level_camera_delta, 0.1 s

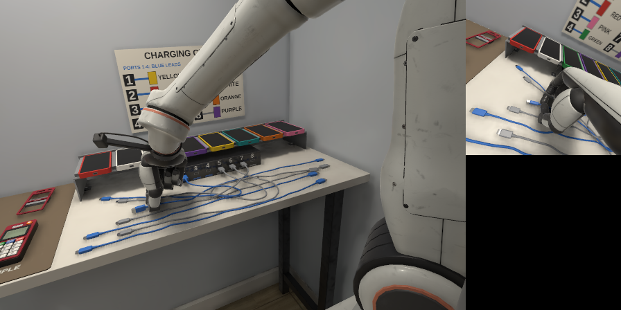R -227 340 564, -20 98 -5, -26 0 96, 0, tips 21 57 155, 27 72 157, 9 64 89, -15 61 79, -32 59 72. Base. Camera 343, -2 36 93, 100 7 0

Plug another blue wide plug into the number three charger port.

R500510500500501501500t506518490i503483488m500499501r500500501l500500501
